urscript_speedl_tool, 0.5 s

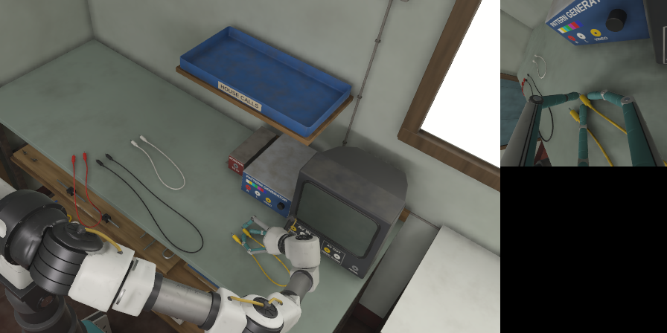R 93 1268 857, -49 63 60, 40 78 -49, 20, tips 0 -17 200, 14 7 199, -14 7 199. Base. Camera 1283, 6 74 67, 100 -8 0

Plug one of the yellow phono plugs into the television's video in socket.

speedl(in_tool([-0.001, -0.005, 0.000, 0.00, 0.00, 0.00]), a=5)
rq_move(218)
set_thumb([0.000, 0.000, 0.000])
set_index([0.002, 0.006, 0.002])
set_middle([-0.002, 0.007, 0.001])
set_base([0.000, 0.000, 0.000])
